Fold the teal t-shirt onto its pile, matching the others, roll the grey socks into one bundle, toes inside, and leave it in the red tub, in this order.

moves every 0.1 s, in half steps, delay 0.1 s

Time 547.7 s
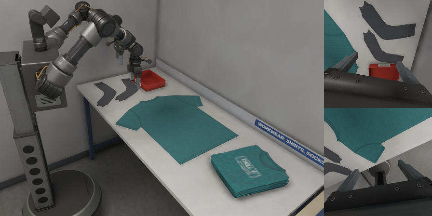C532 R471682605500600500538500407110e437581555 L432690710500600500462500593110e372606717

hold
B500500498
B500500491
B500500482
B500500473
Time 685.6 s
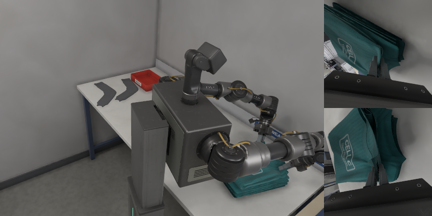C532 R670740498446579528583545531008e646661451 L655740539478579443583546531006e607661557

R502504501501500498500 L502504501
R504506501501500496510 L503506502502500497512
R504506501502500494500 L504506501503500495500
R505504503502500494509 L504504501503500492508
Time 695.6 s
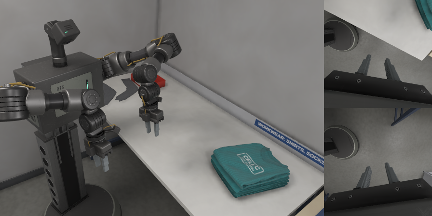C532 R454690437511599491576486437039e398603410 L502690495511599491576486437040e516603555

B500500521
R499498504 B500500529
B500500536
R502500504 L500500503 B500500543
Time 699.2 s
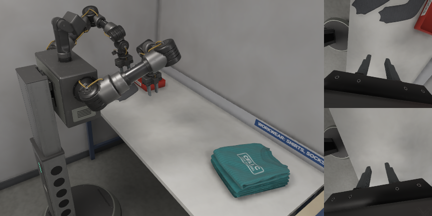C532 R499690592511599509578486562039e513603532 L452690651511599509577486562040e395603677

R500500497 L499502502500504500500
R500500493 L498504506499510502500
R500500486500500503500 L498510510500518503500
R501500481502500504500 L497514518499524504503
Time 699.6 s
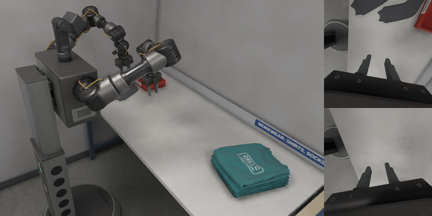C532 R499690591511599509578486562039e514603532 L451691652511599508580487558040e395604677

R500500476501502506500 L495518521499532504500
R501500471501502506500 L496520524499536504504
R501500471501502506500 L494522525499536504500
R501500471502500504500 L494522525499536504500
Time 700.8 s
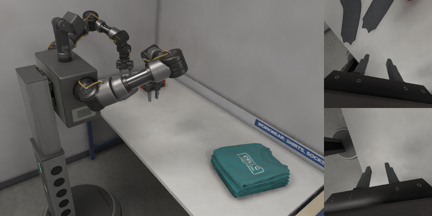C532 R499690574501599513580492560039e520606511 L449705666503600501599497486049e392612683

R499500470501502506500 L496524524500532503500
R501500471502500504500 L496524524500532503503
R501500471502500504500 L496524524500530503500
R500500473502500504500 L496524524500530503500
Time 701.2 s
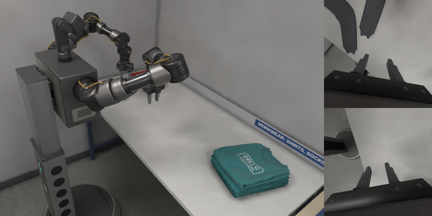C532 R499690568497599514580494559039e522608503 L448710671501600500593499464052e392615684

R500500473502500504500 L494526523499530502500
R498500472502500504500e499502463 L495526521500530500500
R498498472501500506500 L495524521500530500500
R499498470501500506500 L494524523502528501504e496524509
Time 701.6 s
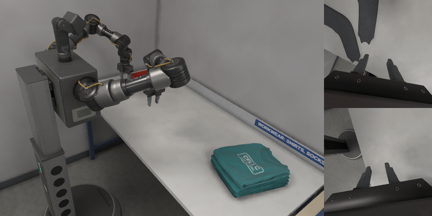C532 R499690562494599516581495559039e522610495 L447715676500600500583500444052e392618686

R501502471502500504500 L496526524500528500500
R501502471502500504500 L497528522500530500505
R500500473502500504500 L497526522501530498500
R500500473502500504500 L495526521501530498500
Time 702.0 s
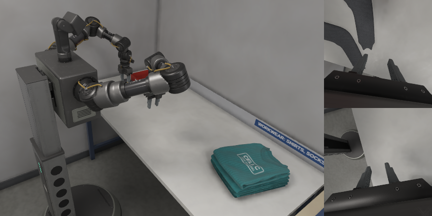C532 R499690556491598517581497559039e522612487 L446721681500600500569500428057e391623687

R498502472502500504500 L494526523500532500500e497522508
R498502472502500504500 L494526523500532500503e496528509
R498504472502500504500 L495528521500532500500e497526508
R500504473502500504500 L495528521500532500500e494526508
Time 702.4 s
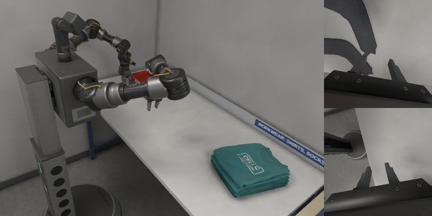C532 R499691551488598519581498559039e521615479 L445726685500600500551500414060e391627689

R501504471502500504500 L495528521500534500500
R499504470502500504500 L495528521501534498503
R498504472503500502500 L495530521501534498500e499524504
R498504472503500502500 L495530521500534500500e495530507
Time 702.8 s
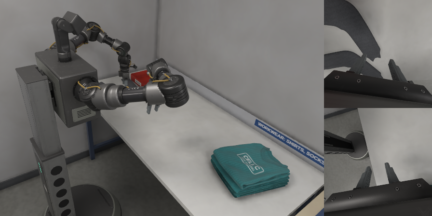C532 R499692545486597521581499559039e520618471 L444732690500600500529500404063e390632690

R500504473502500504500 L495530521500534500500e499530504
R500504473502500504500 L495528521500534500500e502516501
R500506473503500502500 L496528519500534500500e502514501
R498506472503500502500 L496528519500536500504e502518501
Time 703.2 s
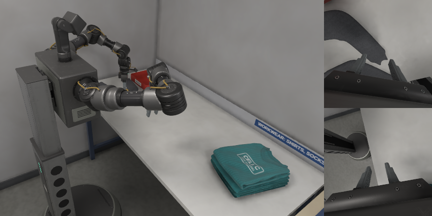C532 R499693539484596523581500559039e518622463 L443739694500600500504500400063e390637691

R498506472503500502500 L496530519501536498500e502524501
R498506472503500502500 L495532521501536498504e498526503
R498506472502500504500 L495532521500536500500e497532505
R497506473502500504500 L495532521500536500500e498534503
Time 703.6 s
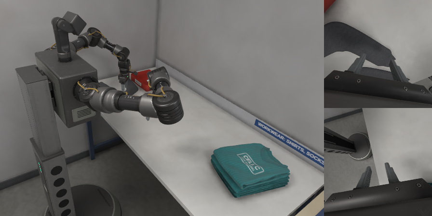C532 R498694533482595525581499559039e515626455 L442745698500600500478500402068e390641691

R497506476503500502500 L496528519500532500500
R498504479503500502500 L497522515500528500500
R499504484 L497516508500520500500
R500502490 L498512506500512500500
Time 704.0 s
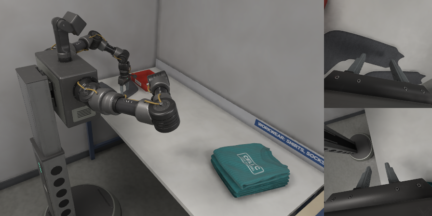C532 R498695528480594527581500559039e512631448 L441751702500600500457500410068e391647691

L499506504500506500500
hold
R500500500
hold
hold
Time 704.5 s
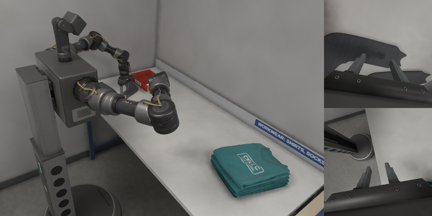C532 R498695527480594527581500559039e511632447 L441752702500600500453499412068e391647691

hold
L500504500
L500510500
L500518500
L500524500
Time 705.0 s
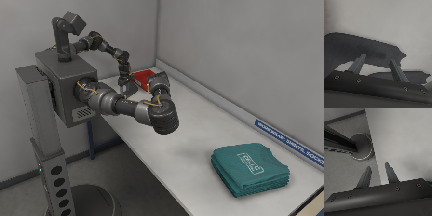C532 R498695527480594527581500559039e511632447 L441753702500600500453500412068e392648691

L500530500
L500528500
L500522500
L500514500
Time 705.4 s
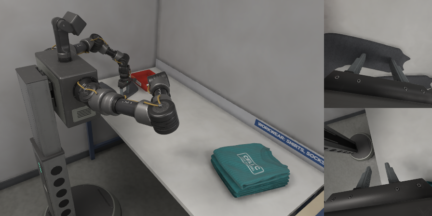C532 R498695527480594527581500559039e511632447 L441758703500600500453499412068e393652690

L500506500
hold
hold
hold
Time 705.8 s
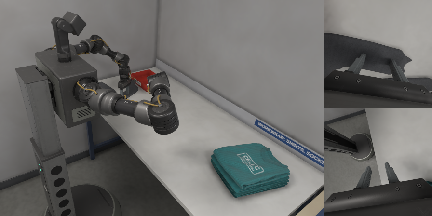C532 R498695527480594527581500559039e511632447 L441760703500600500453500412068e393653690

L503502495500498500500
L508502489500496500500
L516502477500492500500
L525502468500488500500
L533502460500486500500
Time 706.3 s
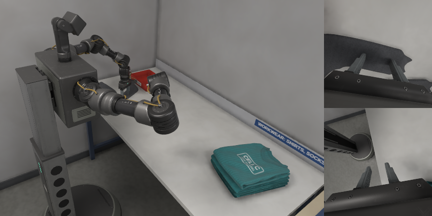C532 R498695527480594527581500559039e511632447 L443760700500600500456500410068e394653689

L535502454500484500500
L537502450500482500500
L538502453500482500500
L539502454498484499500
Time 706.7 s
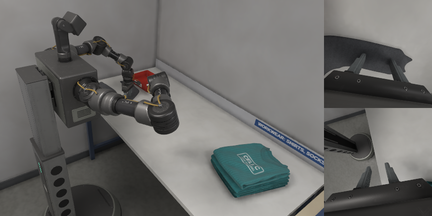C532 R498695527480594527581500559039e511632447 L450760692500600500467500406068e400655686

L540502453498484499500
L540502453500484500500
L540502453500484500500
L539502454500484500500
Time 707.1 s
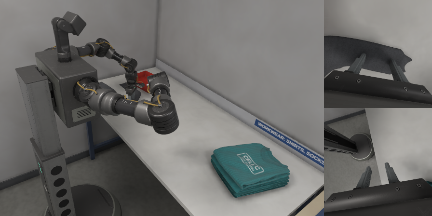C532 R498695527480594527581500559039e511632447 L458760682500600500478500403068e406657682

L539502454500484500500
L539502454500486500500
L542502454500486500500
L541502455500486500500
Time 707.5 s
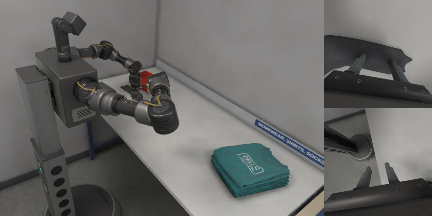C532 R498695527480594527581500559039e511632447 L466760673500600500489500401068e414659676

L541502455500486500500
L541502455500486500500
L541502455500486500500
L543502457500486500500
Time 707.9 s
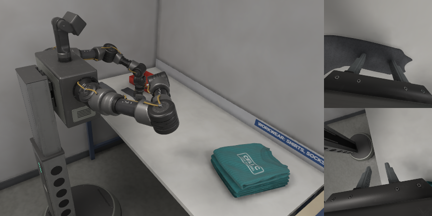C532 R498695527480594527581500559039e511632447 L474760664500600500499500400068e421661669

L543502457500488500500
L543502457500488500500
L544502458500488500500
L544502458500488500500
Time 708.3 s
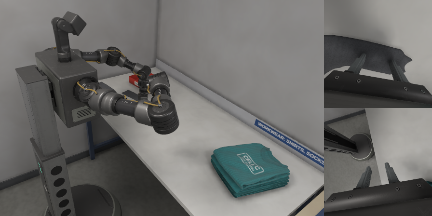C532 R498695527480594527581500559039e511632447 L483760656500600500508500400068e429662660

L544502458500488500500
L541502463500490500500
L536502466501492498500
L524502476501494498500
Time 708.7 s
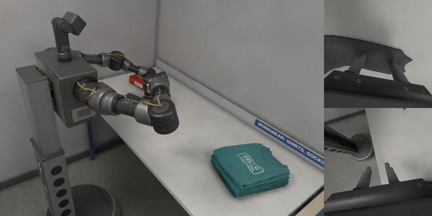C532 R498695527480594527581500559039e511632447 L492760647499600500516500401068e437665647

L515502486500496500500
hold
hold
hold
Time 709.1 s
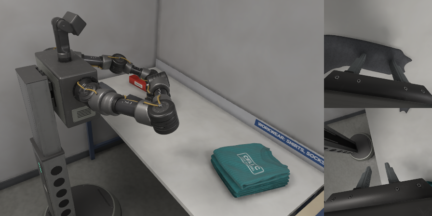C532 R498695527480594527581500559039e511632447 L495760644500600500519500402068e440666640

L500492500
L500480500500500500496
L498462503
L490452503500500500493
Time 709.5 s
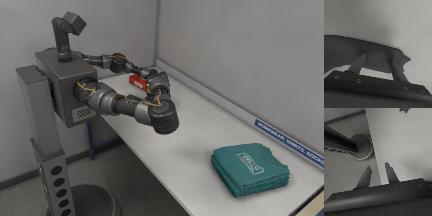C532 R498695527480594527581500559039e511632447 L496758644500600500519500402068e439664641

L479454510
L465466512498500499496
L450472519
L435478523500502500496e451466578
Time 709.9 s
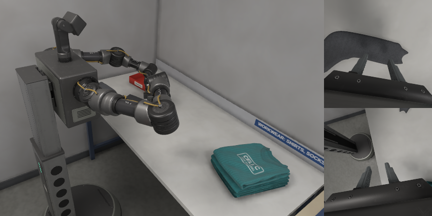C532 R498695527480594527581500559039e511632447 L492749645500600500519500402057e435658651

L423480527
L411482526499504502496
L404486528e432478577
L402490532499504502497
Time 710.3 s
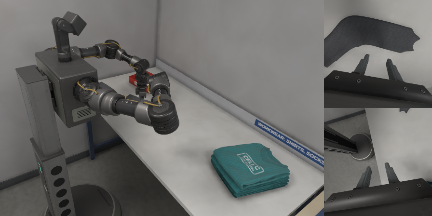C532 R498695527480594527581500559039e511632447 L476745650501600501517501402049e423652668

L403492530499504502500
L407494528499504502497
L411498526
L414500525499504502500
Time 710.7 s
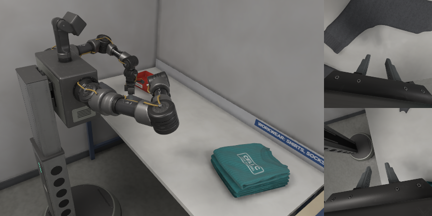C532 R498695527480594527581500559039e511632447 L456743656500600500515500401043e407649682

L413502522
L411504523500504500497
L411508523500504500500
L411510523499506502500
